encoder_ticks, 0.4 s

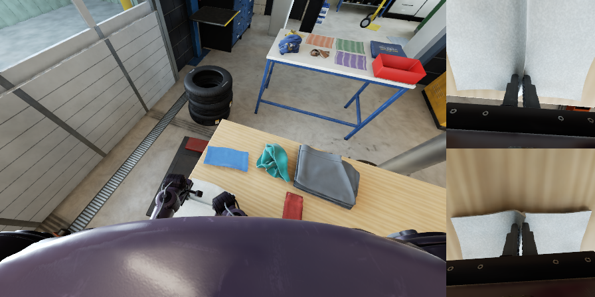R joints -13 12 -54 100 21 -81 -36, 240 0 816, 0 1 -100, -93 36 0, 4. L joints -24 3 -10 105 3 -81 75, 314 180 816, 0 0 -100, -93 37 0, 7. Torso joints 884. Base. Head 0 58. Camera 120 0 1581, 53 0 -85, 0 -100 0
1904,2187,1437,3182,2291,1121,1642,4,1776,2088,1939,3241,2083,1131,2904,7,884,0,0,2048,2049,2707

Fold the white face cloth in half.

1905,2190,1436,3187,2292,1115,1643,0,1768,2088,1941,3254,2084,1125,2903,7,883,0,0,2048,2049,2707
